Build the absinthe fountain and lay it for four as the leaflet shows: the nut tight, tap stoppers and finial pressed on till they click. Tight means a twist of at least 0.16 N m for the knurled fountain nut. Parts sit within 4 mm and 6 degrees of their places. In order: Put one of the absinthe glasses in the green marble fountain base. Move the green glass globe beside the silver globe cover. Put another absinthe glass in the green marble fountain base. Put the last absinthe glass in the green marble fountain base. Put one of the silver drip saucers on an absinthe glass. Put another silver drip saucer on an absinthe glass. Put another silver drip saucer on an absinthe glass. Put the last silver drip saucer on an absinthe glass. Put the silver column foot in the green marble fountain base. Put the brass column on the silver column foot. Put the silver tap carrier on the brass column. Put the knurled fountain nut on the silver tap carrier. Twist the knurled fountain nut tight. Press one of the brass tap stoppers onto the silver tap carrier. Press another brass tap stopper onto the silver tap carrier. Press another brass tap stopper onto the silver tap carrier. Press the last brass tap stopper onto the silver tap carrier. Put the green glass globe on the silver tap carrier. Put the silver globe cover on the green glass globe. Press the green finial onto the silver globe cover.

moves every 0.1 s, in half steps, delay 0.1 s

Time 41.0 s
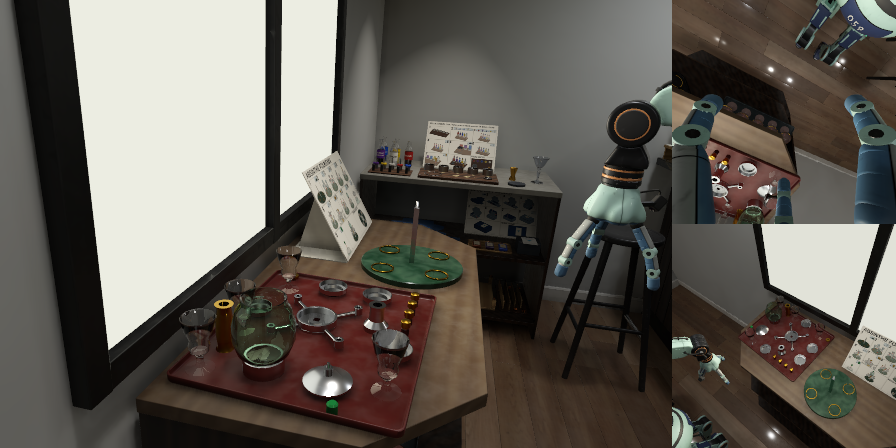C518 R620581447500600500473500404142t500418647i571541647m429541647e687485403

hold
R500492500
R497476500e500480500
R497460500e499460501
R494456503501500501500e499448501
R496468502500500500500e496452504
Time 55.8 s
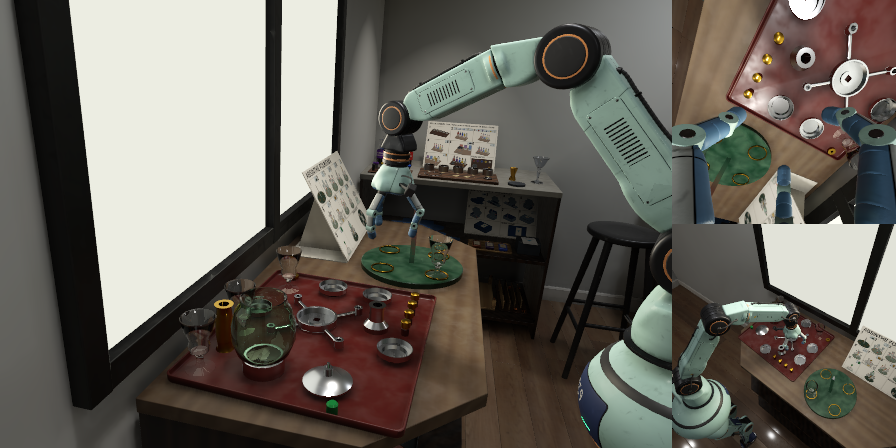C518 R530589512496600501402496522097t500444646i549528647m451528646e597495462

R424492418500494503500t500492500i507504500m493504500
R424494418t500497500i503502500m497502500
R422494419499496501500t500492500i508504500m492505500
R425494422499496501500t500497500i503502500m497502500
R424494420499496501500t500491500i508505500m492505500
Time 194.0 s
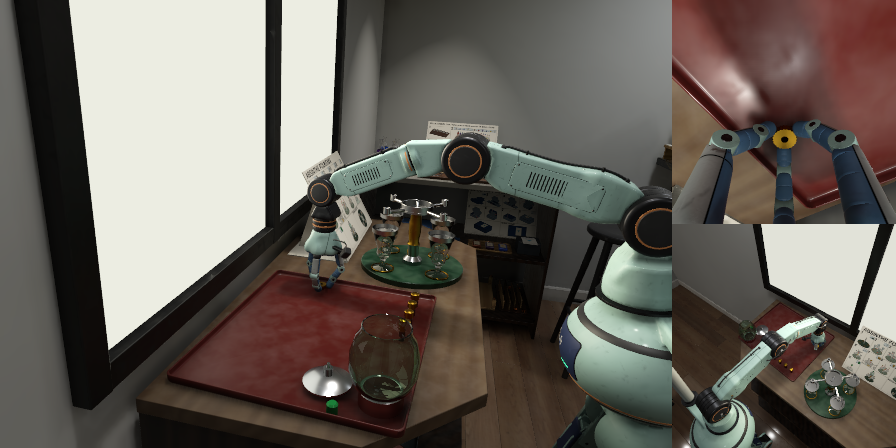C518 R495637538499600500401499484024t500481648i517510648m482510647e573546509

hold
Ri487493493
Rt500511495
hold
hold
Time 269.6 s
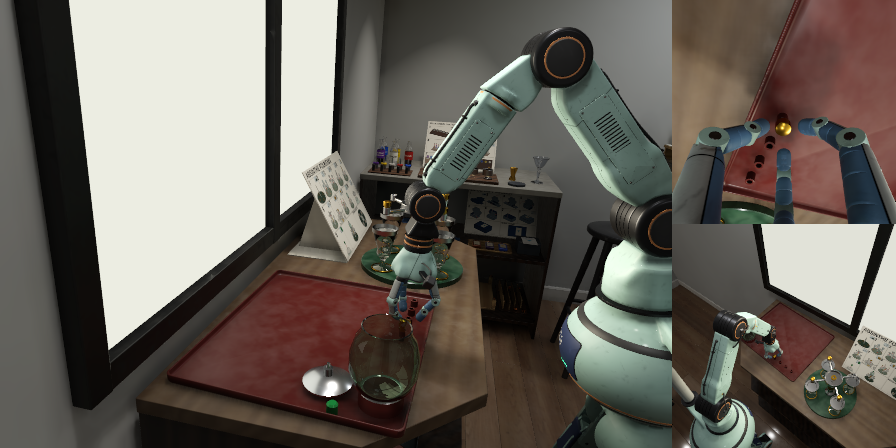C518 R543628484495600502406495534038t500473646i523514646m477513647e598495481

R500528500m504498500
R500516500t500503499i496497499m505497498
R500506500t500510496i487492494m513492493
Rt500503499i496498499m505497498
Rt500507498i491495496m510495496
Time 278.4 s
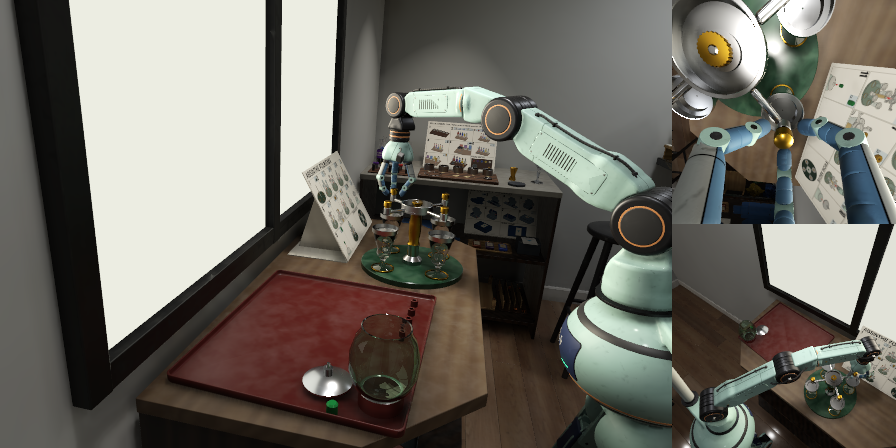C518 R546589606498600498416499554036t500474646i523513646m478513646e603527541

R500498500
R500478497
R501454487
R503444459500498500500
R504446429500496500500t500496500i504502500m497502500
R504458408500494500500
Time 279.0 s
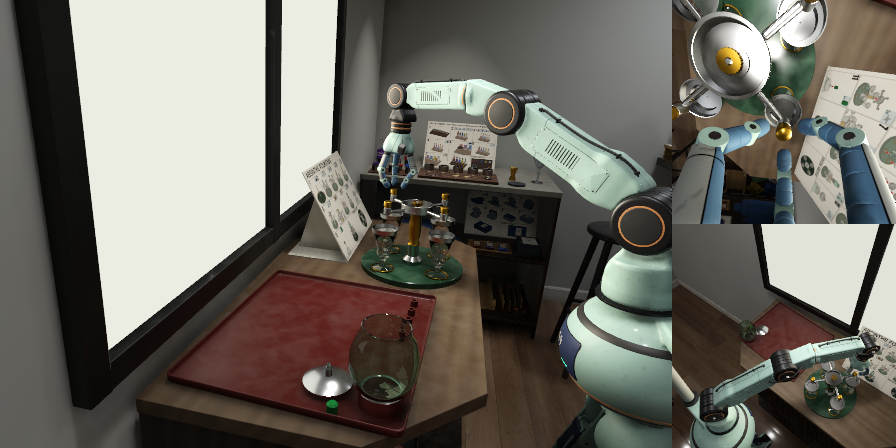C518 R546582603498600498415499553038t500473646i523513647m476514646e604521538

R505474395500494500500t500495500i505503500m496502500
R505488395499494499500t500495500i505503500m495503500
R504494394499494499500t500495500m495502500
R502500395499494499500t500494500i506503500m494503500
R502504392500494500500
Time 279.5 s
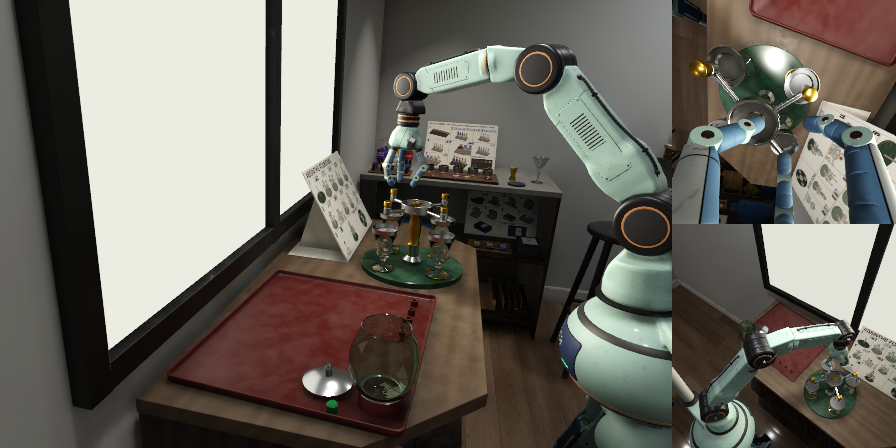C518 R548575576498600499413499549052t500466646i530517647m471517646e611497518

R501506394500494500500t500493500i506504500m494504500
R498506394499494499500t500495500
R497508395499494499500t500492500i507504500m493504500
R497508395499494499500t500496500i504502500m496502500
R495506394499492499500t500492500i507504500m493504500
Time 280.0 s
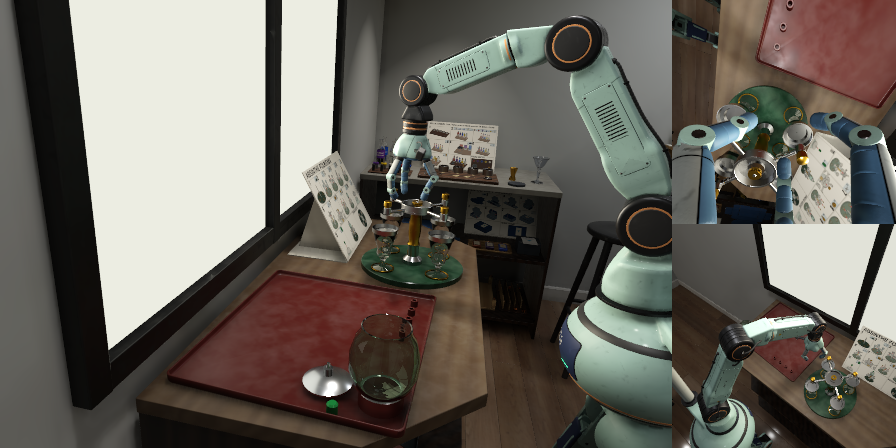C518 R548577546498600499410499544070t500457646i537521647m463521646e617487501

R494506395497492500500t500496500i504502500m496502500
R493508394499494501500t500492500i508504500m492504500
R490506397500494500500t500496500i504502500m496502500
R488506396499492499500t500491500i508505500m492505500
R486506396497492500500t500496500i504502500m496502500
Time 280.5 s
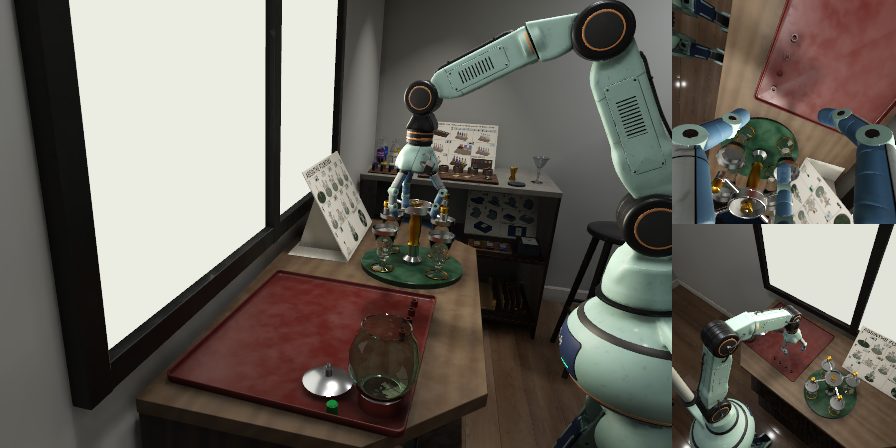C518 R546579518498600500408499538089t500448646i545526647m455526646e622482489

R483506396497492500500t500491500i508505500m492505500
R483506396500494500500t500496500i503502500m496502500
R480504399500494500500t500491500i508505500m492505500
R477504396497492500500t500497500i503502500m497502500
R477506396497492500500t500492500i508505500m492505500
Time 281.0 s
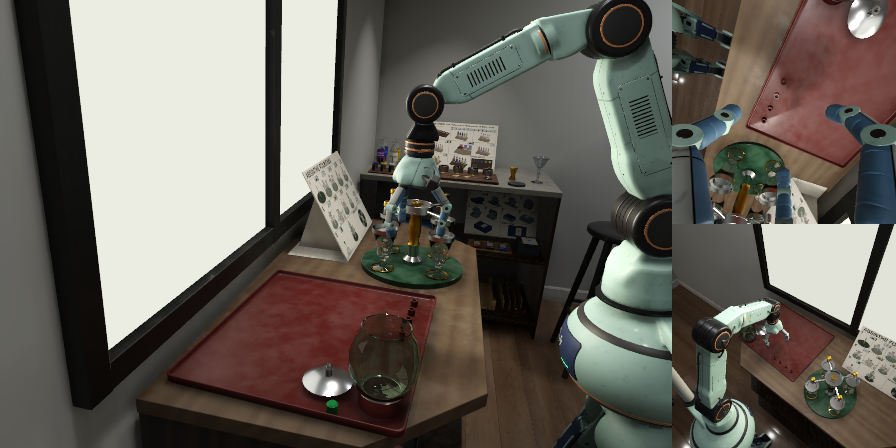C518 R542580489499600500405499532107t500438647i553531647m447531647e621481481

R476508397499494501500t500498500i502501500m498501500
R473508398499494501500t500491500i508505500m492505500
R473510398499494499500t500497500i502501500m498501500
R471514399499494499500t500493500i506504500m494504500
R470518400499494501500
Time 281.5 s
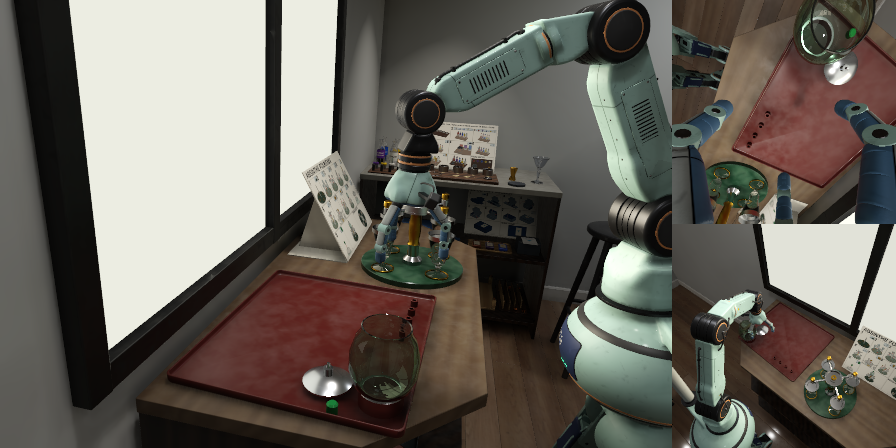C518 R535582461499600500403499526127t500428647i562536647m438536647e614484473

R470522400499494501500
R470528403499494501500
R473534415499494501500
R477540429
R483540448497498500500
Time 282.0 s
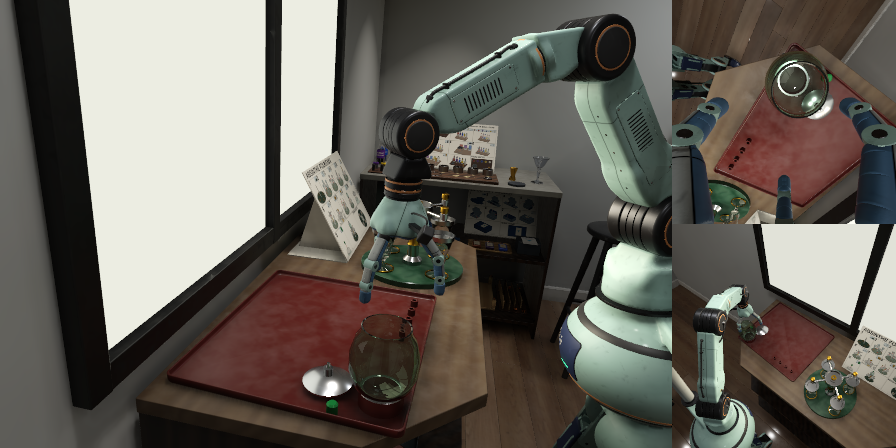C518 R528589434499600500402499520136t500424647i565538647m435538647e603492462

R489536465
R494526480
R498516493
hold
hold
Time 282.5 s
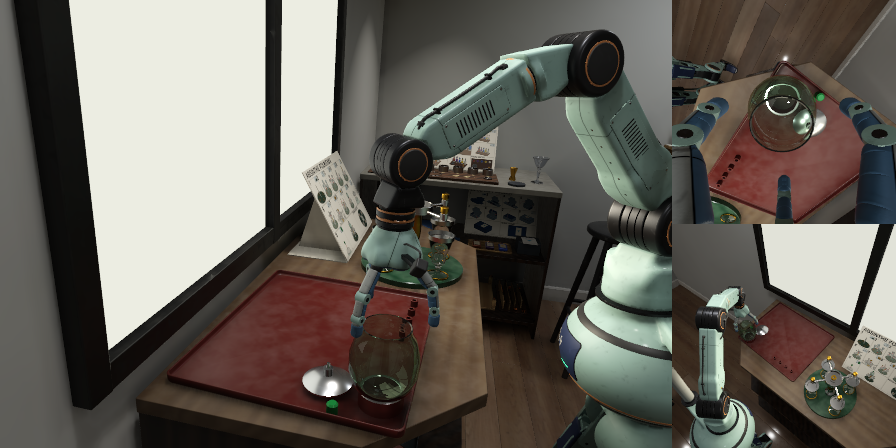C518 R525597426499600499402500519136t500424647i565538647m435538647e598498457

hold
hold
R501514499501500499500
R506530497500500497500
R504546496
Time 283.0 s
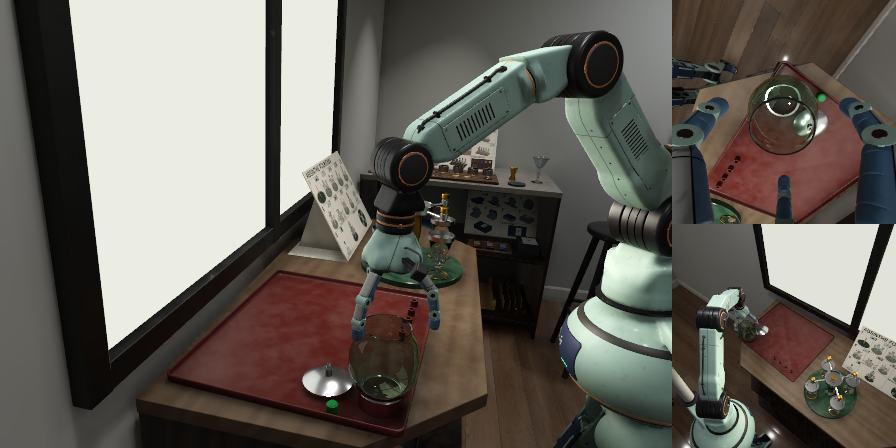C518 R525599425500600499402500519136t500424647i565538647m435538647e598498457

R501554499
R500554500
R500550500t500506500i497498500m504498500
R500540500
R503532500m503498500
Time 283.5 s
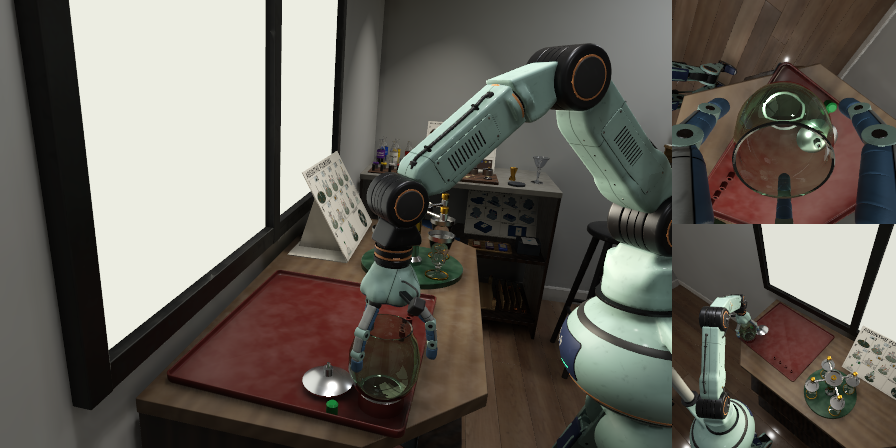C518 R526613425501600499402501519131t500428647i564537647m437537647e593503455

R501518499i497498500m502498500
Rt500502501i494496501m506496501
R500500500t500501500i498499500m501499500
Rt500504501i493496501m508496501
Rt500512501i485491501m517490501
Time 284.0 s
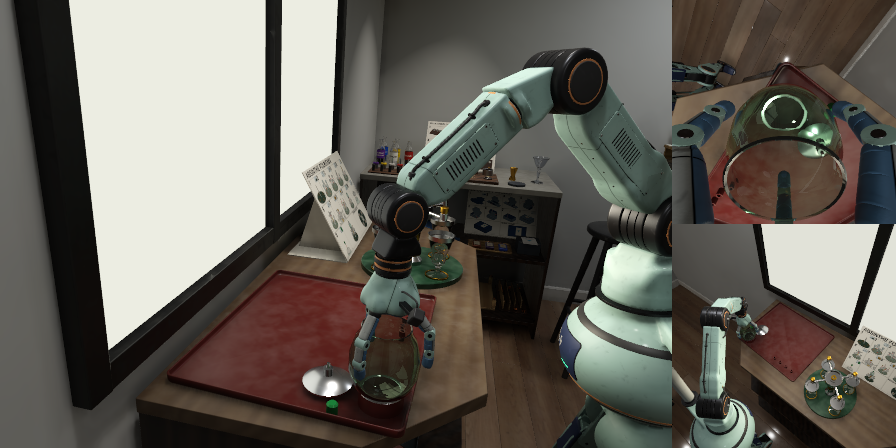C518 R526616425500600499402501519121t500432647i559534648m440534647e592505454

Rt500520501i473484500m528483500
Rt500521500i472484499m530483499
Ri472485499
Rm530484499
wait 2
R500470506
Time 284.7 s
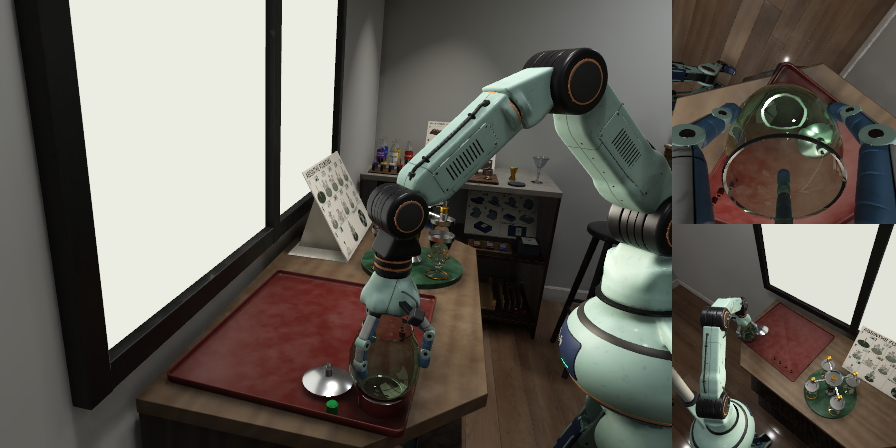C518 R526616425501600499402501519112t500437648i555531648m443532647e592505454

R502440513
R507416531500502500500
R511408546
R512408560500504500500
R515416569
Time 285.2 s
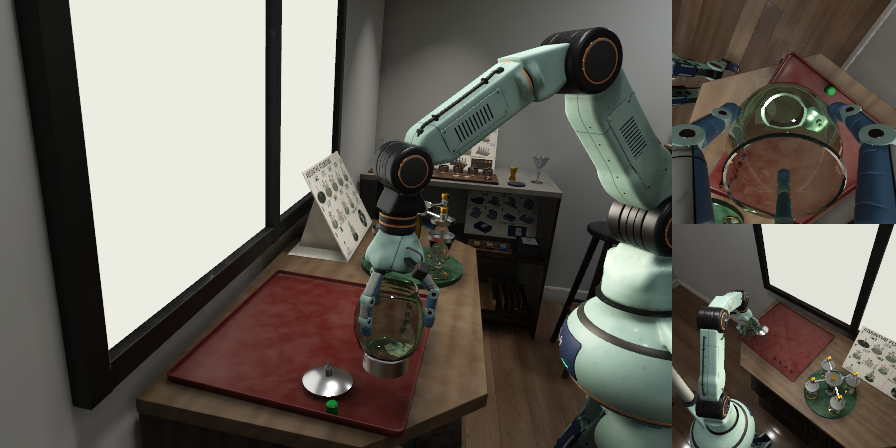C518 R527598433500600498402501520112t500436648i555531648m444532647e598497459

R516420576500504500500
R518426580501506499500
R518432586
R520438590501504499500
R521444591500506500500
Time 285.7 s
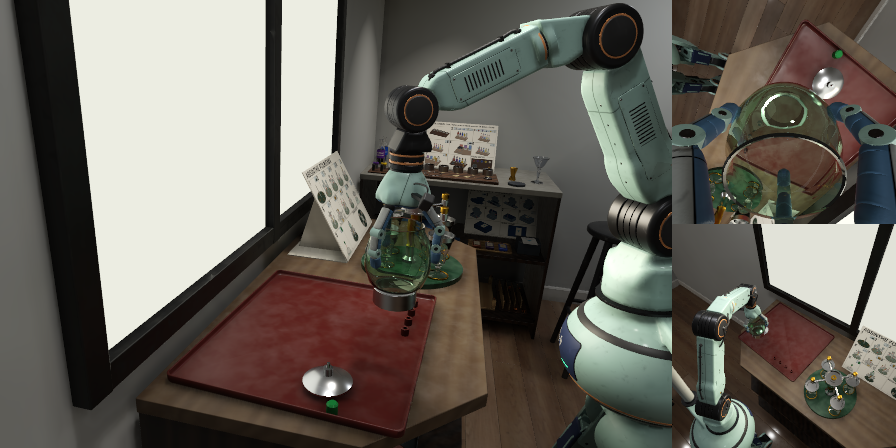C518 R532578455500600498403501524112t500436648i555531648m444532647e611486470

R521448594500506500500
R521452597501504499500i471486499m530485499
R520458598501504499500
R521462600501506499500
R523466601501506499500
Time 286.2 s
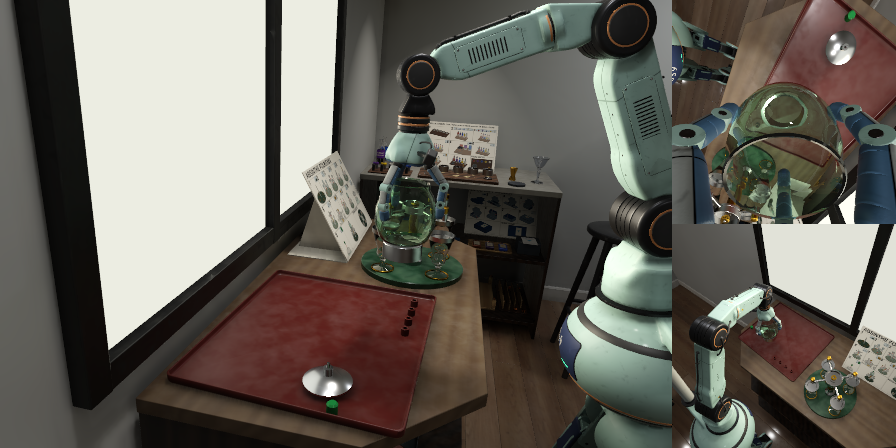C518 R538566481500600498404501529112t500437648i555531648m444532647e621481479

R523470601503506500500
R523474604503506500500
R523478604500506500500
R523480607
R524482605503504500500
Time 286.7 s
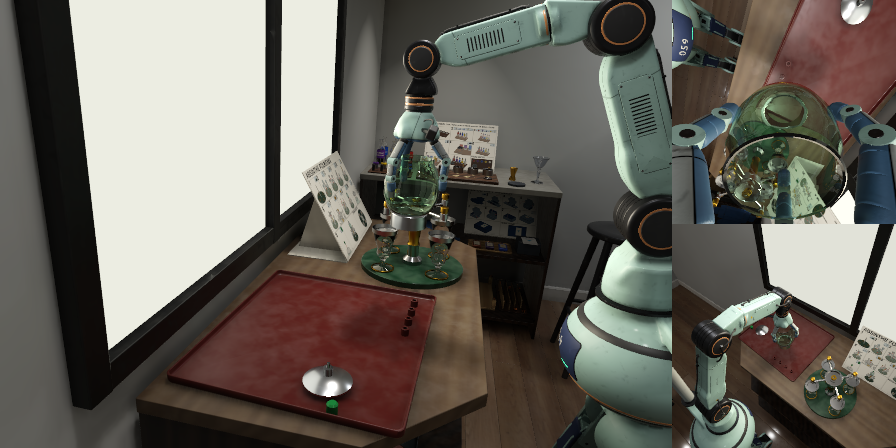C518 R544559509500600497406501534112t500437648i555531648m444532647e625480485

R524484605503506500500
R523486604501506499500
R523488607501506499500
R523490604
R524492605503504500500
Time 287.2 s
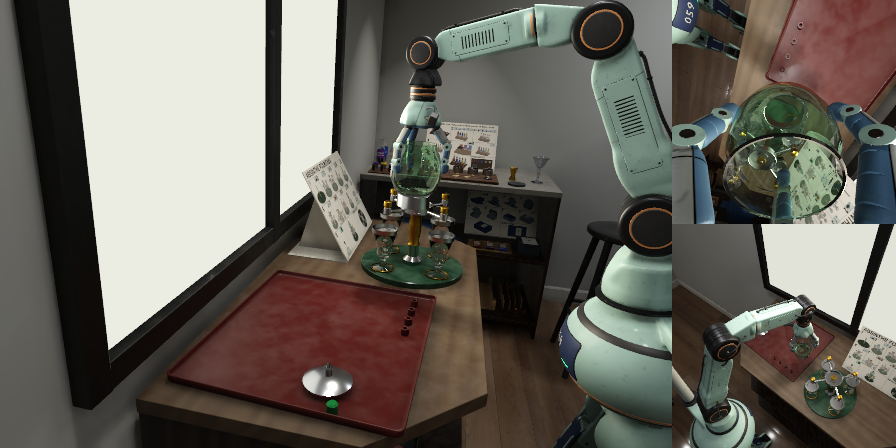C518 R550556538500600498408501538112t500437648i555531648m444532647e624482494

R524496605503506500500
R524500605501506499500
R524506605500504500500
R523514604501504501500
R521522591i470487499m530486499
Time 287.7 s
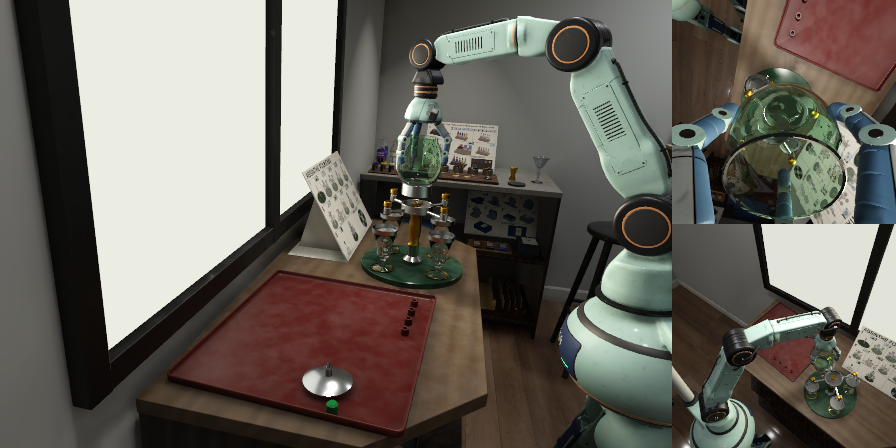C518 R557556567500600498409501542112t500437648i555531648m444532647e620487507

R516526576501502499500
R513530556501502499500
R510532539
R505522518
R503510506
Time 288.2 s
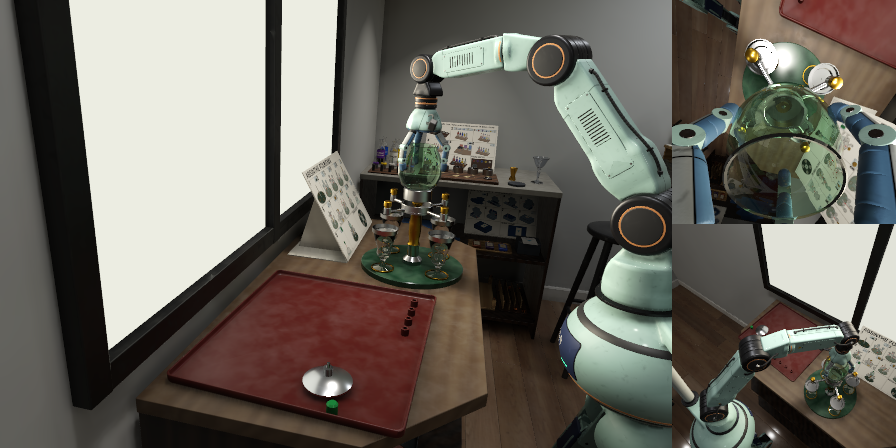C518 R560564583501600498410502544112t500437648i555532648m444533647e617495519

hold
hold
hold
R503498497503500503500
R507498493509500508500
R510496490512500511500
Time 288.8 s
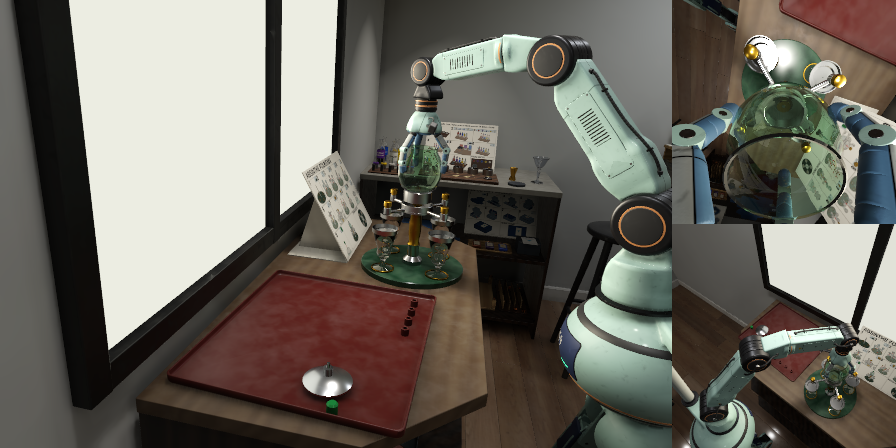C518 R561565584500600499410500544112t500437648i555532648m444533647e617494519

R511496488512500511500
R510496490513500512500
R510496490514500511500
R510498490512500508500
R505504491507500507500
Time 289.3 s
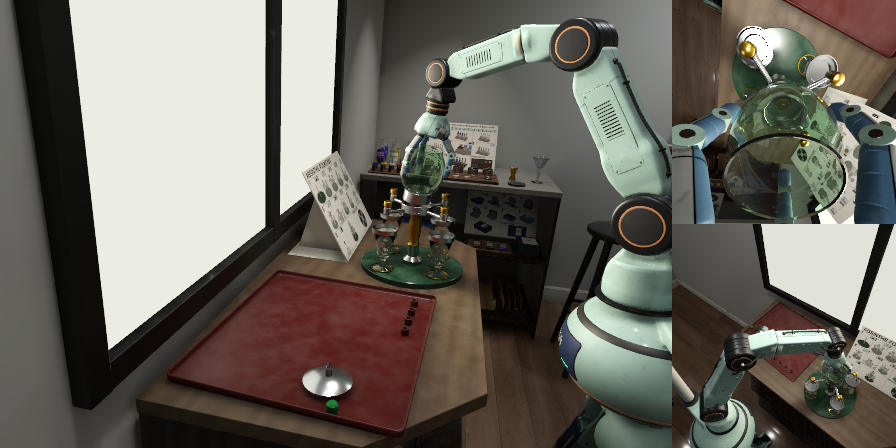C518 R563565581489599511411486543112t500437648i555532648m444533647e625486510

R503506497
R501508499501500501500
R503506497
R504504496
R504502496
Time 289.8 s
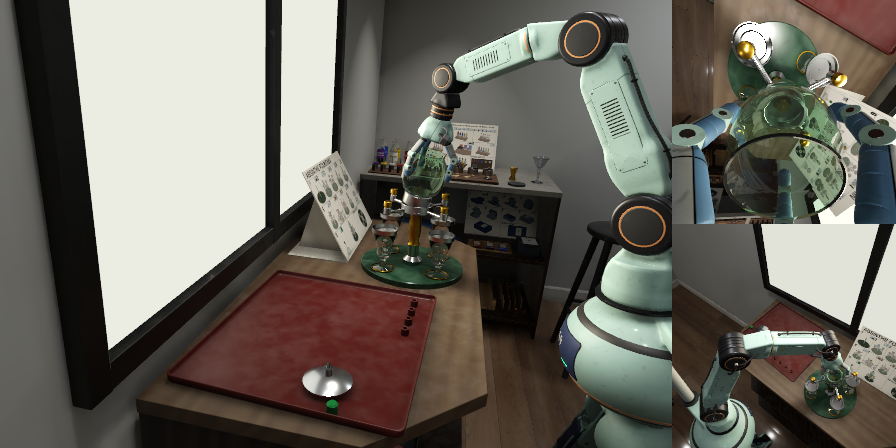C518 R564568580486598515411481542112t500437648i555532648m444533647e627484507

R503502497
R501502499497500497500
R500502500494500495500
R496504504493500493500
R493504507491500492500
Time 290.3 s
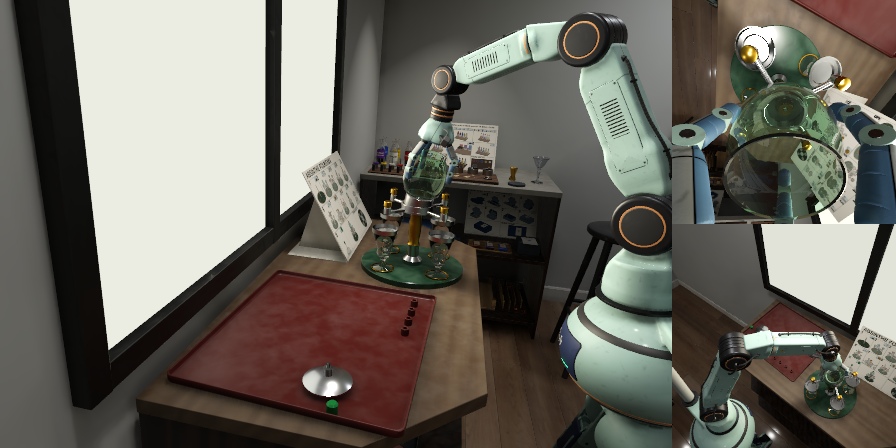C518 R564569580488598513411484543112t500437648i555532648m444533647e626485508

R493502507490500490500
R493502507491500492500i469487499m531486499
R493502507491500492500
R493502507491500492500
R493504507493500493500
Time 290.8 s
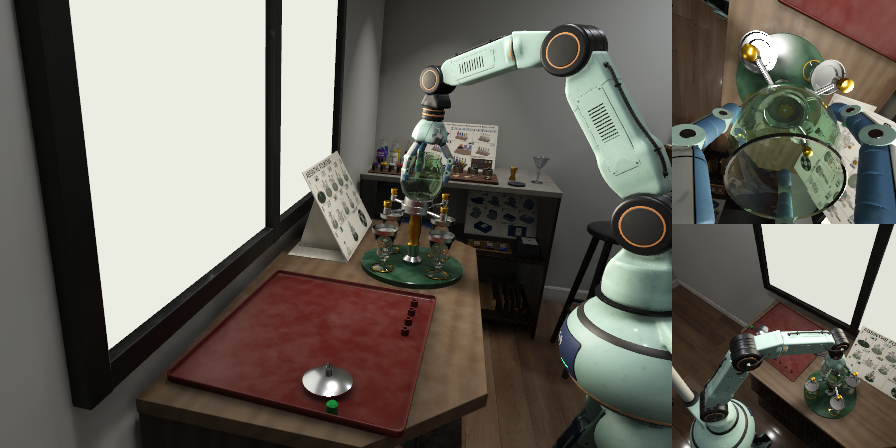C518 R562570582496600504410494544112t500437648i555532648m444533647e621490514

R493506507494500495500
R495504506494500495500
R496504504
R499504501
hold
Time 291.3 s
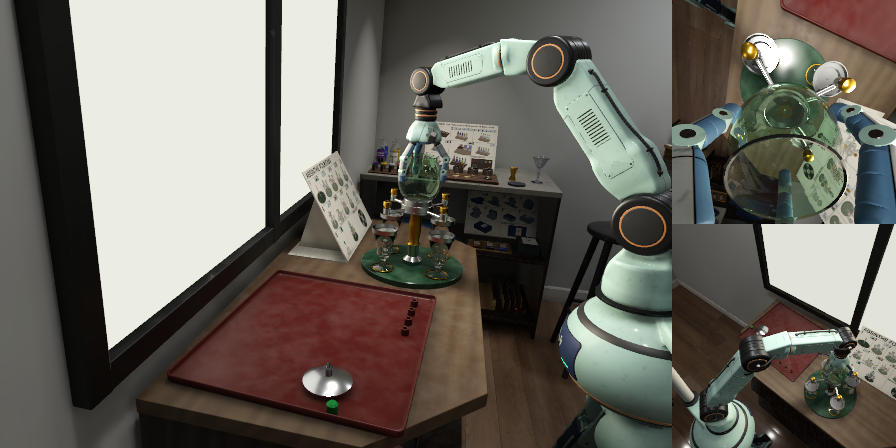C518 R561571583501600499410501544112t500438648i555532648m444533647e617495519

R500504500
hold
hold
R500498500
hold
hold
hold
R500498500
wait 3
R500500500t501515501i473488500m527488500
Rt500506501i489496501m511495501
Rt500499500i501500500m499500500
Rt500497500i502501500m498501500
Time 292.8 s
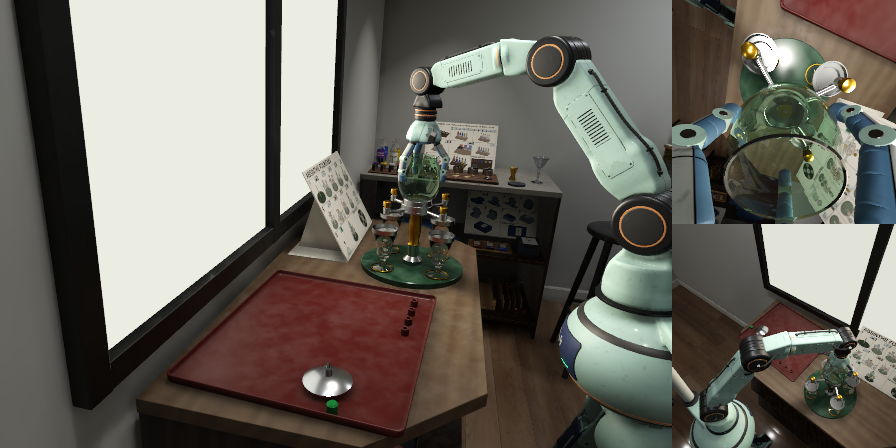C518 R561571583501600499410501544113t500437648i556533648m444534647e617495519

Rt500496500i504502501m496502501
hold
Rt500495500i502501500m498501500
Rt500496499i500500499m500500499
Ri501500498m500500499
Ri502501498m499500499
Ri502501499
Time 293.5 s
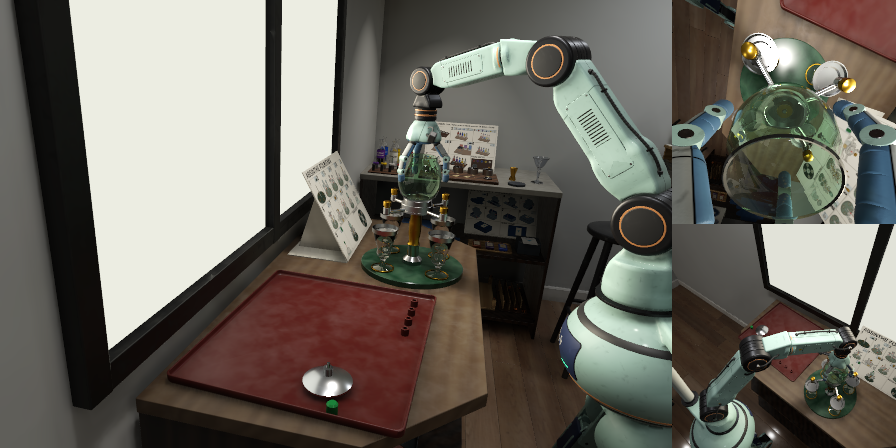C518 R561571583501600499410501544124t500429647i560535648m440536647e617495519

hold
hold
R500474500t500499500m499500500
R500448500
R500426500
R497418494t500503500i498499500m503498500
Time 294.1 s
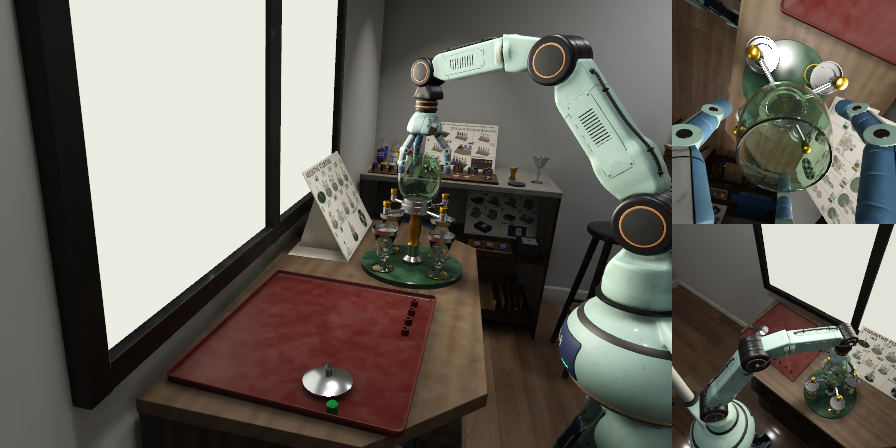C518 R561564583501600499410501544127t500428647i562536647m438536647e617494519

R485418472t500507501i492496502m507496502
R474426446t500505500i497498500m503498500
R466444422500498500500i497498499m503499499
R462462409t500506499i499499499
R460476405500498500500t500501499i497498499m502499499
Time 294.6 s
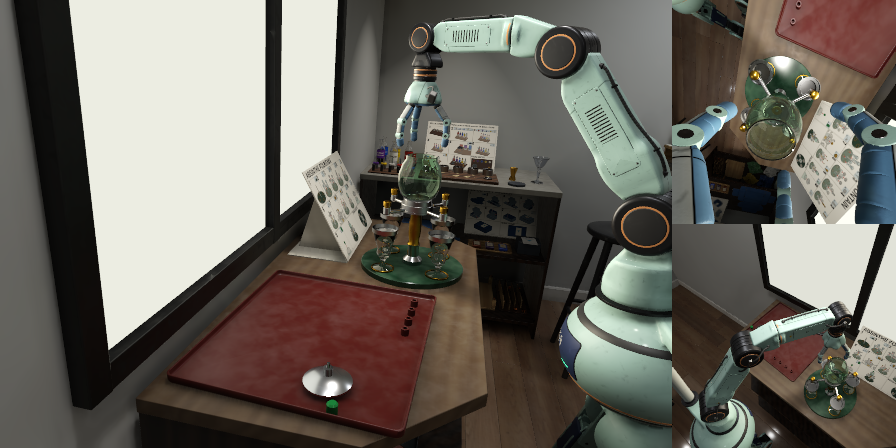C518 R555545570501600500410501543116t500434647i557533647m443533647e618491512

R459484404t500507500i496498500m504497500
R459492404497496500500t500502500i496498500m505497500
R459496401t500508500i495497500m509494500
R460500402499498501500t500508500m505497500
R459502401499498501500t500508500i491495500m509495500
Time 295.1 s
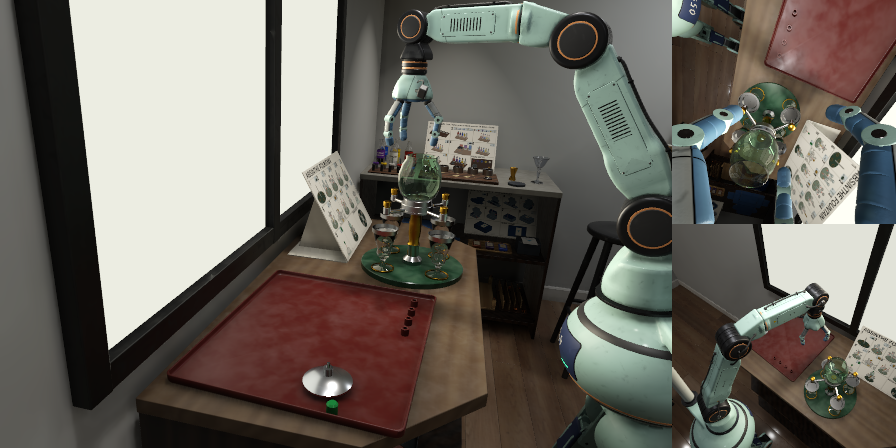C518 R544542543501600499409501541100t500442647i551530646m450528646e618486500

R460508402t500506500i495497500m505498500
R459510401499498501500t500505500i491495500m509495500
R460512402499496501500t500505500i496497500m504497500
R462514401t500507500i491495500m504497500
R462518404500498500500t500504500i496498500m504497500
